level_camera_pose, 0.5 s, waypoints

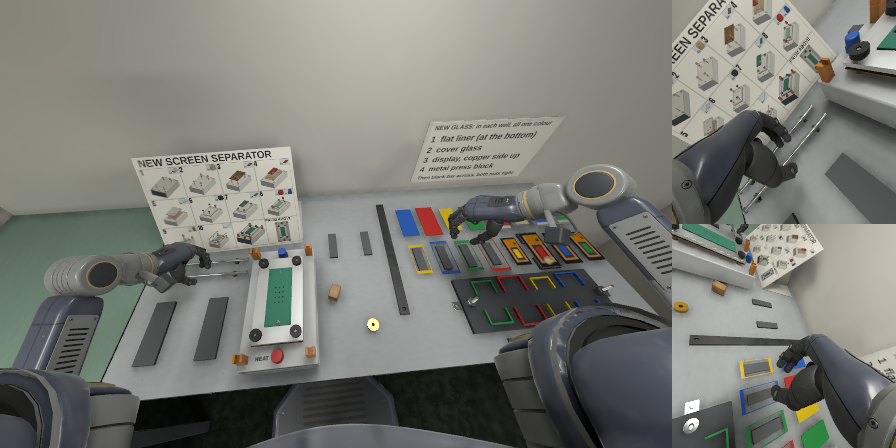R 318 452 318, 0 100 0, -83 0 56, 28, tips 15 25 124, 24 68 125, 6 68 125, -10 41 66, -22 39 59. L -366 547 268, 1 100 0, -24 0 -97, 32, tips 15 -23 124, 24 -71 126, 6 -70 125, -10 -40 66, -21 -39 59. Base. Head -6 52. Camera 624, 0 78 62, 100 0 0
R580613330500600500417500556028t500500500i500500500m500500500r500500500l500500500 L409637317501600500476500403032t500500500i500500500m500500500r500500500l500500500 B500500500 E500500

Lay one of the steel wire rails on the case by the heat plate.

R580613329500600500417500556028l500501499 L400643322501600500508500400032
